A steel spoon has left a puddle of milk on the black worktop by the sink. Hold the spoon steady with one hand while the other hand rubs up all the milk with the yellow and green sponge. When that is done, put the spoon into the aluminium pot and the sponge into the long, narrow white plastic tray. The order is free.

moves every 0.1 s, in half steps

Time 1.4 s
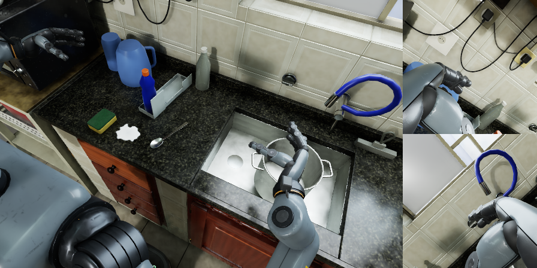C553 R548626342457515589590496544096t517487622i529606624m506607625r482607621e501655222 L397621428596525489489500401096t517513622i529394624m506393625r482393621e318666347

hold
Rm500498500
Rm500481499r501490501
Rm500456486r504458495
Ri500499500m500446464r505437468
Rm500460458r503450449
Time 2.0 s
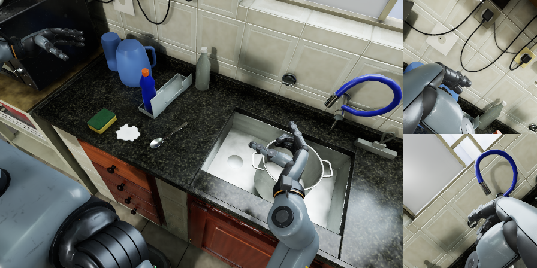C553 R548626342457515589590496544075t517487622i529605624m506553599r487549602e501655222 L397621428596525489489500401096t517513622i529394624m506393625r482393621e318666347

Rm500483470r501479455
hold
Rm500499494r500500493
Ri500499501m500500496 Lr500501500
R498494504504498506500t500506502i499489502m500500497r500500499 L500502498494500498500t500496501i500504501m500505500r500505500
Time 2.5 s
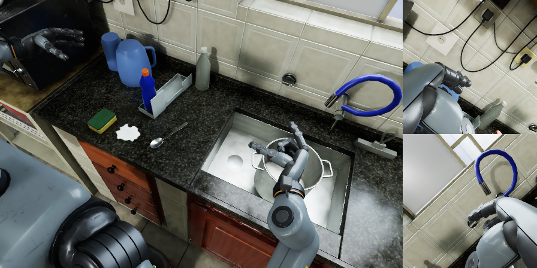C553 R548626342457515589590496544070t517487622i529604624m506544576r487540567e501655222 L397621428596524489489499401096t517512622i529394624m506393625r482394621e318666347

R498484510510498516500t500511502i498484500 L500508492482498492500
R496472520518496530500t500512501i499487498 L502516486468496486500i500505501m500505500r500505500
R492460528526494544500t500511499i499490492 L504522482456492482500t500495501i500505500m500505500r500505500
R492456532530492552500t500510494i499489486 L504526480448492480500t500491502i500504501m500501500
R492456532530490556500t500512486i499489487 L504530480444492478500t500497500i500501500m500502500r500502500
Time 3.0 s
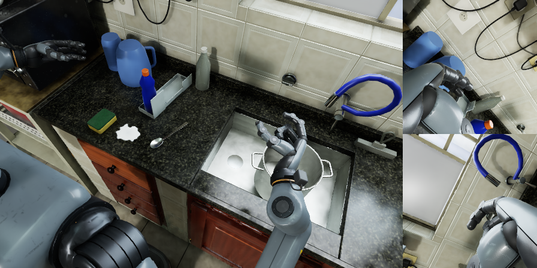C553 R546615348453480586585518550038t517507620i527579613m506544575r487540567e504659227 L398625424599506489491465407086t517503624i528402625m506400625r483402621e316667342

R496458532530490558500t500511485i499490492 L502532482442490478500t500495501i500502500
R498460532528490558500t500510490i499490498 L502532482442488478500t500491501i500505501m500504500
R502466532526488558500t500510496i499495500 L504532480442488480500t500502500i500499500m500501500
R504470532524488560500t500510499i499495500 L504530480442488482500t500505499
R506476532520488560500t500502499i500497499m500500499r500500499 L504530482442486482500
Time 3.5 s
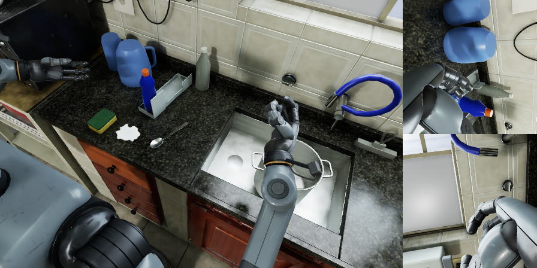C553 R547604357468437571561544566016t517523608i526568609m506544575r487540567e508663237 L399633419599484504490423437084t517503624i528403625m506402625r483402621e312666334

R506480532518486560500t501506498i500491496m500500497r500500497 L504532482442484482500
R506486534516484560500t500500501i500499500m500499500r500500499 L502532482442484484500
R506490536516484560500t500502501m500500501r500500501 L504530482442484484500
R506496540514484562500t500502500i500499501m500500501r500500501 L504530482440482486500
R504502542510484562500t500501500i500501501m500500501r500500501 L504528482442482486500
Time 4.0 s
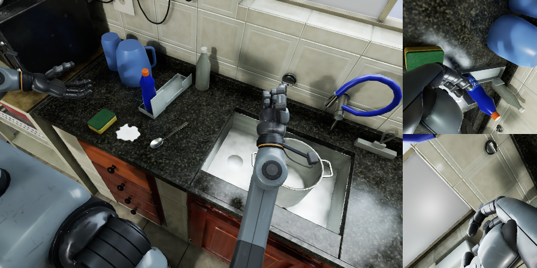C553 R550601366500418557520556580011t518526607i526564608m506544575r487540566e513664245 L400641415593479530484403484086t517505624i528402625m506402625r483402621e309662328

R502508544508484562500 L504528484442482488500
R500512546506482562500 L504528484442480488500
R496516550504482562500i500501500 L504528484442478490500
R492522552502482562500 L504528484442476490500
R486526552500482562500 L504526484442476492500e490484506
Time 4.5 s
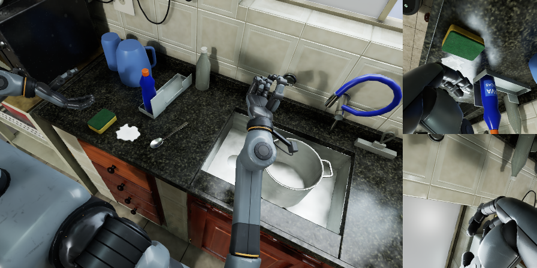C553 R551606379537426556474550583012t518526608i526566609m506543575r487540567e518662253 L401649412582494557472409531086t517505624i528402625m506402625r483402621e305657327

R482530554498482562500 L504526484442476492500e490484512
R476536556494482562500e520488530 L504526486444476494500e488480516
R470540556492480562500 L504526488444474494500
R462542556490482562500 L506524488444472496500
R458548556486484562500 L506526488444472496500
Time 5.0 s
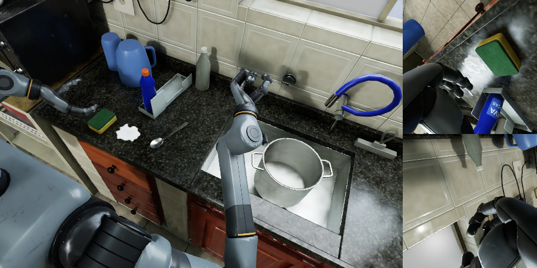C553 R543617395561459568437527573012t518526608i526566609m506543575r487540567e523660262 L401657408566524571456436563086t517505624i528402625m506402625r483402621e302652331

R452552554484484560500 L504526488444472496500
R446554550482484560500 L504526490444470498500
R440556546478484560500 L506524490444468500500
R434558542476486560500 L506524490446468500500
R430562536472488558500 L504526492446468500500
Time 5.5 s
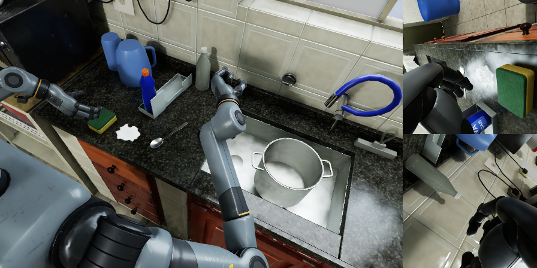C553 R528635408561508579421499561012t518526608i526566609m506543575r487540567e526657272 L402665406546559566435472570086t517505624i528402625m506402625r483402621e301646339

R424564532470488556500 L504526492446466502500
R420566524466490554500e498500540 L506524494448466502500
R418568516462494554500e494506542 L506524494452468502500
R414568506460496552500 L504522494460474504500
R414568498456498548500 L502516496470482502500
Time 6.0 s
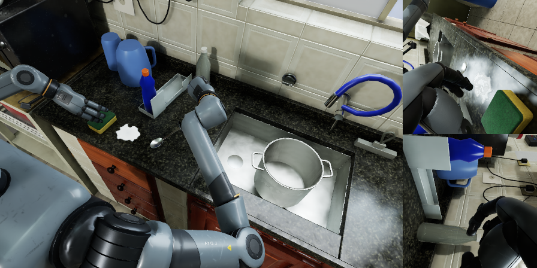C553 R505655413539559571423479560012t518526608i526566609m506543575r487540567e526657283 L403673404528584546417497556086t517505624i528402625m506402625r483402621e301640348

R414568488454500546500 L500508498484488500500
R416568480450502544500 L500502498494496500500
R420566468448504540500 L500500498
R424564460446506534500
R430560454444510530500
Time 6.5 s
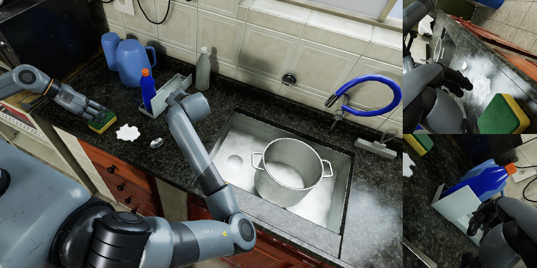C553 R482674404512594532433484572012t518526608i526566609m506543575r487540567e522659292 L403673403527587542415500553086t517505624i528402625m506402625r483402621e301640349

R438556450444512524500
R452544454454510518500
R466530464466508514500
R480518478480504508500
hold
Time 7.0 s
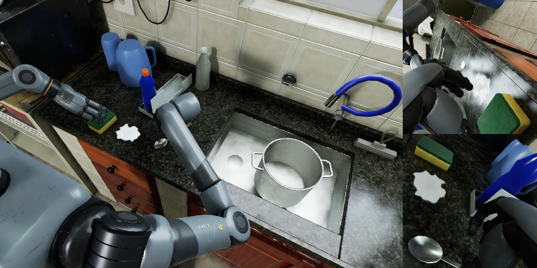C553 R471683394500600500439500579012t518526608i526566609m506543575r487540567e520661296 L403673403527587542415500553086t517505624i528402625m506402625r483402621e301640349

hold
hold
R514508498 L504512508
R528518496500498500500 L510524516
R546528494500496500500 L516538522
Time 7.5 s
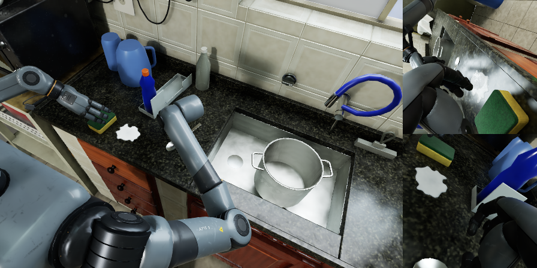C553 R475686393500600500438500579012t518526608i526566609m506543575r487540567e520661295 L404677405527587542415500553086t517505624i528402625m506402625r483402621e302641351

R558536492500494500500 L520548524
R554540490500494500500 L514550518
R544538492500496500500 L506544508
R524530494 L500534502
R508524498 L500526500
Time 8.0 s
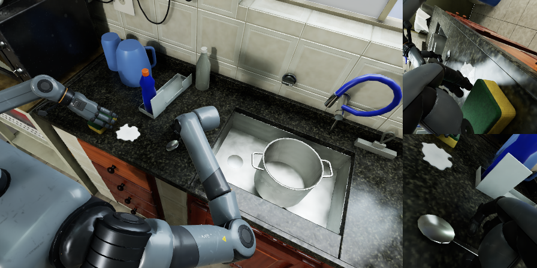C553 R486695391500600500435500576012t518526608i526566609m506543575r487540567e522661288 L407688409527587542415500553086t517505624i528402625m506402625r483402621e306646353

R500516500 L500516500
L500506500
hold
hold
hold
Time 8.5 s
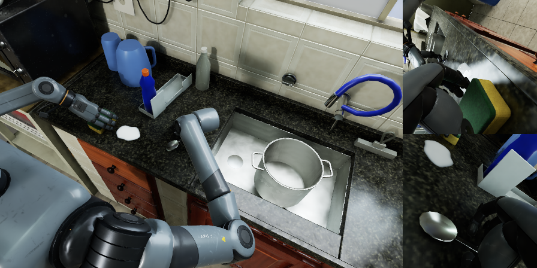C553 R486696391500600500435500576012t518526608i526566609m506543575r487540567e522661288 L407690409527587542415500553086t517505624i528402625m506402625r483402621e306646353

R500504500
R500508500
R500510500
R500500500
hold
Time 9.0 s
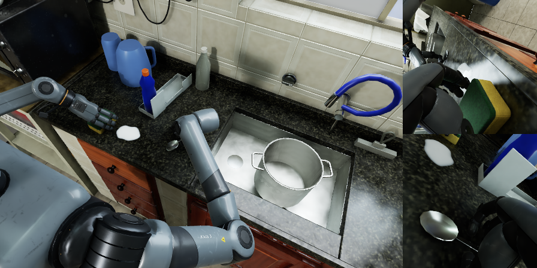C553 R486697391500600500435500576012t517526608i526566609m506543575r487540567e521662288 L406690409527587542415500553086t517505624i528402625m506402625r483402621e306646353

hold
hold
hold
hold
R500500498498498500500t500503500i500498500 Lt500498500i500501500m500502500r500502500
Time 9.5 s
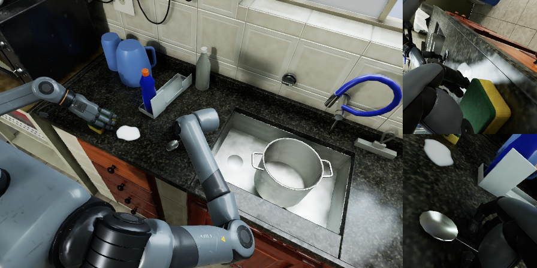C553 R486697391500600500435500576012t518526608i526566609m506543575r487540567e522662288 L407690409527587542415500553086t517505624i528402625m506402625r483402621e306646353

R502502498t500505500i500495500 Lt500492500i499506500m500508500r501508500
Lt500488500i499510500m500512500r501512500
Ri500495500 Lt500489500i499510500m500512500r501512500
Rt500502500i500495500 Lt500490500i499510500m500510500r501510500
Ri500495500 Lt500497500i499508500m500505500r500505500
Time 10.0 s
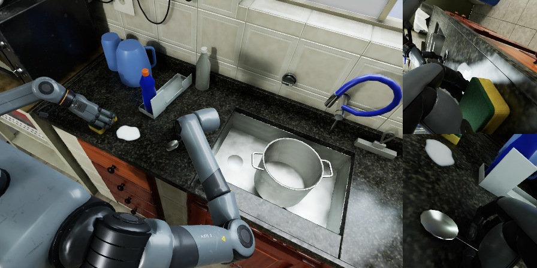C553 R486697391500600500435500576003t518531608i525559609m506543575r487540567e522661288 L407690409527587542415500553059t517491624i527415625m506417625r484418621e306646353

Rt500502500i500495500 Lt500497500i500503500m500504500r500503500
Rt500503500i500495500 Lt500497500i500503500
Rt500504500i500495500
Rt500504500i500501500 Lt500496500
Rt500499500i500500501
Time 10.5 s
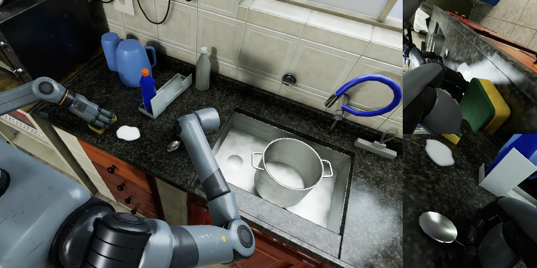C553 R486697391500600499435500576000t518535608i525554609m506543575r487540567e522661288 L407690409527587542415500553056t517491624i527418625m506419625r484419621e306646353

Rt500501499i500497499m500500499r500500499 Lt500496500
Rt500503498i500495498m500500497r500500497 Lt500497500i500501500r500504500
Lt500493499i500503499m500503499
Rm500500497r500500497
Rt501504499m500500497r500500497 Lt500493500i500504500m500503500r500502500
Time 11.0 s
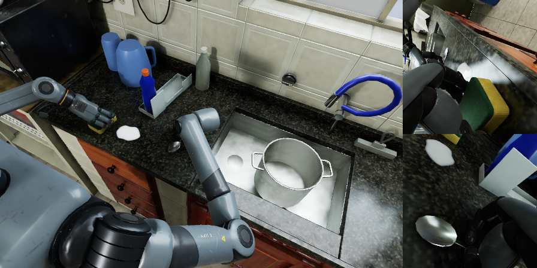C553 R486697391500600500435500576000t517534607i524553609m506544572r487540563e522661288 L407690409527587542415500553052t517488623i527419625m506420624r485423621e306646353

Rm500500497r500500497 Lt500494500i500504500m500504500r500503500
Rm500500497r500500497 L500496500t500494500
L500482500500498500500i500504500m500504500r500503500
Rm500500497r500501498 L506468496500496500500t500495500
L526460482500488500500t500496500i500503500
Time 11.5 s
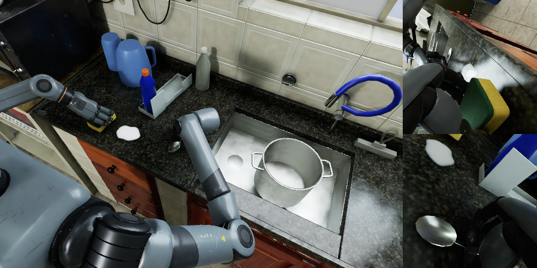C553 R486697391500600500435500576000t517535607i524553609m506544567r487541559e522661288 L407685408526587543414500551050t517487624i527420625m506422625r485426621e305645354

L548462470500480500500t500497500r500502500
Rm500501498r500501499 L564484458500478500500i500502500
L568508456500478500500t500497500
L560524462500484500500t500498500i500501500
L546532472500492498500
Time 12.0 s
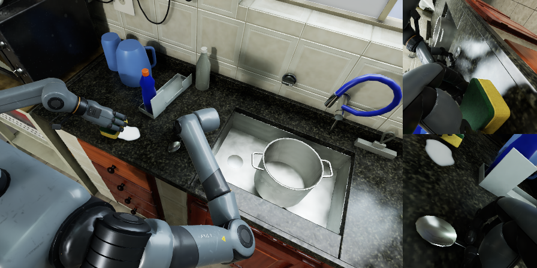C553 R486697391500600500435500576000t517535607i524553609m506545565r487542558e522661288 L423685398517586547406500535051t516489624i527420625m506422625r485428621e309643362

L534536480
L530534484
L538520480500500500500
L546506474
L552502478m500501500
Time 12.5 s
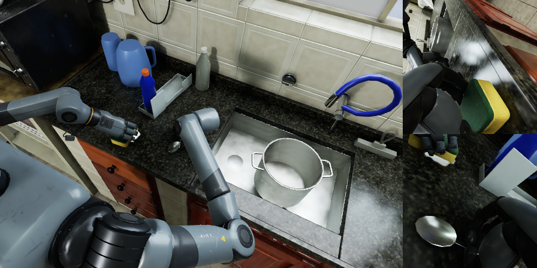C553 R486697391500600500435500576000t517535607i524553609m506545565r487542558e522661288 L433691393517586548406500534052t516490624i527420625m506423625r485428621e317652365

L554500490
L546500506
L532502518t501496500
L512502526
L492502530
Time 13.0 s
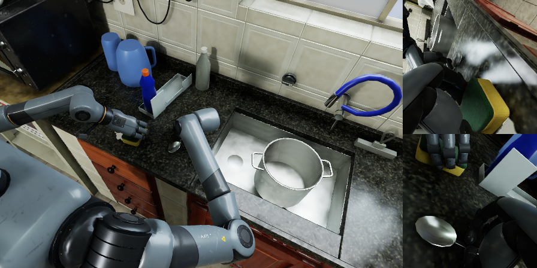C553 R486697391500600500435500576000t517535607i524553609m506545565r487542558e522661288 L441691396517586547406500534052t517490624i527420625m506422625r485428621e326658370

L472502534
L456502534
L444502524
L444502510t500496500
L454502496
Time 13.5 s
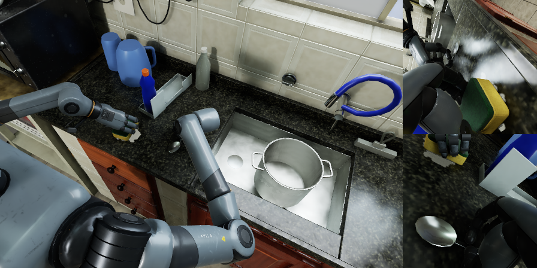C553 R486697391500600500435500576000t517535607i524553609m506545565r487542558e522661288 L430690401518586547406501534052t516490624i527420625m506422625r485428621e317652366

L466502484e468472480
L486502474
L504502470
L526500466
L542500468
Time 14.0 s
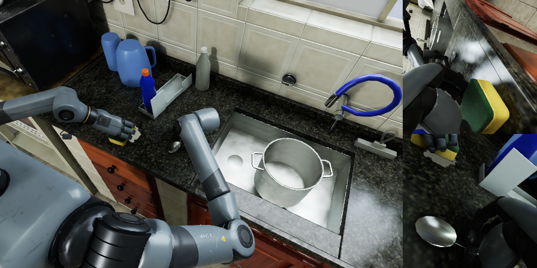C553 R486697391500600500435500576000t517535607i524553609m506545565r487542558e522661288 L430691394517586548406500534052t516490624i527420625m506422625r485428621e314651364

L554500480
L556500492
L546500506
L530502516
L510502526
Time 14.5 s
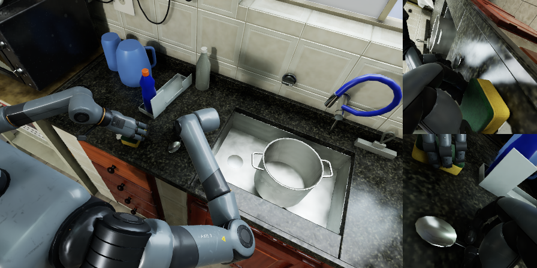C553 R486697391500600500435500576000t517535607i524553609m506545565r487542558e522661288 L441691394517586547406500534052t516490624i527420625m506422625r485428621e326659369

L492502532
L472502536e478478500
L456502532e464470490
L446502522
L444502510
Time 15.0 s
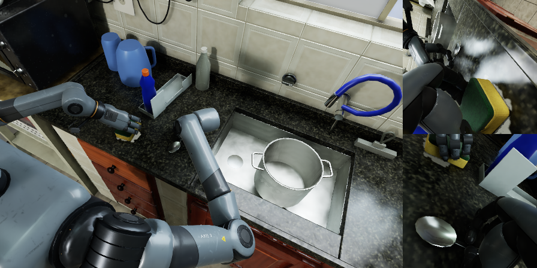C553 R486697391500600500435500576000t517535607i524553609m506545565r487542558e522661288 L432690401518586547406501534052t516490624i527420625m506422625r485428621e320653368

L452502496t501495500
L466496488
L482474494
L492454510t500496500
L498452542
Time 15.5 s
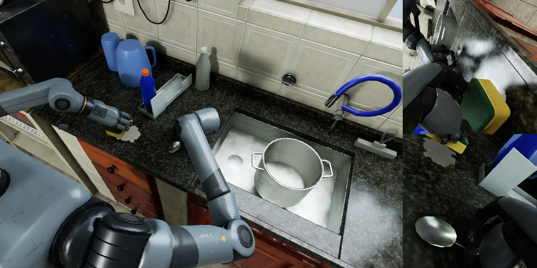C553 R486697391500600500435500576000t517535607i524553609m506545565r487542558e522661288 L426684402518586548406500534052t517489624i527420625m506422625r485428621e313647365

L498464570
L496474584
L496484582
L498490564
L498494540t500497500
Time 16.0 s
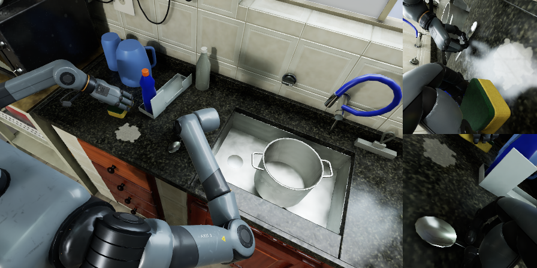C553 R486697391500600500435500576000t517535607i524553609m506545565r487542558e522661288 L425679421518587547406501534052t517489624i527420625m506422625r485428621e318647371

L500496520
hold
L500500500t500496500
hold
R500500500 L500498500
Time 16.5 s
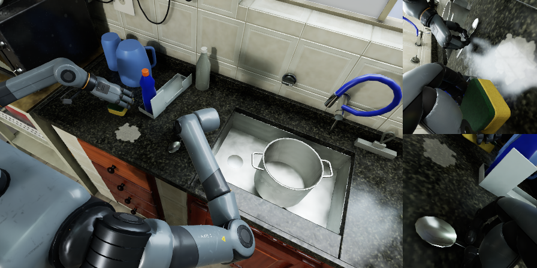C553 R486697391500600500435500576000t517535607i524553609m506545565r487542558e522661288 L425678422518586547406500534052t517490624i527420625m506422625r485428621e319647372

R500492500 L496488506500500502500
R500480500 L492476512498502504500
R502462500502494496500 L488462520498506504500
R506446498502486492500 L486452528498508504500
R508424498500478490500t502504498i500496498 L482442534498508506500
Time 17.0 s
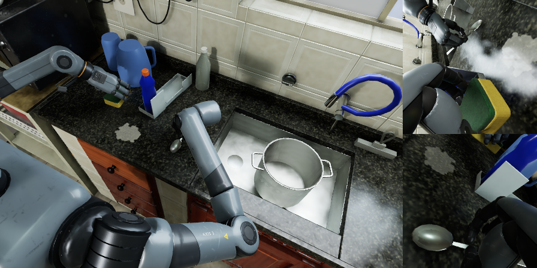C553 R487688391504600501430502571000t517535608i524553609m506545565r487542558e524658290 L422669427517588545408498538052t517490624i527420625m506422625r485428621e320644375

R514412496500472488500 L482438536498508508500
R530414490502468484500 L488436540498510508500
R548430484502466484500 L498436542498510508500
R572456476500466484500 L518442544498508508500
R592478470500468484500 L536452544498508508500
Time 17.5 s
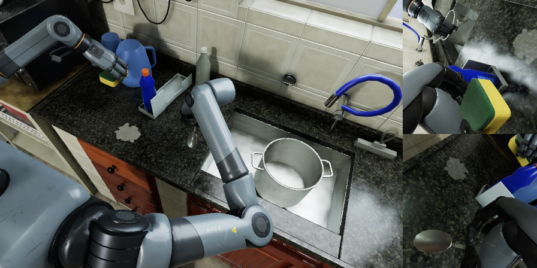C553 R500671387518598506413513547000t518535608i524553609m506545565r487542558e530647293 L423653438515590542412493546052t517490624i527420625m506422625r485428621e328636385

R602492468500468484500 L554466542500508508500
R604496466500468486500 L562474540500506506500
R604494466500468486500 L564478538500506504500
R602494466500470484500 L564478538500506504500
R602494466500470482500 L566478536500506504500
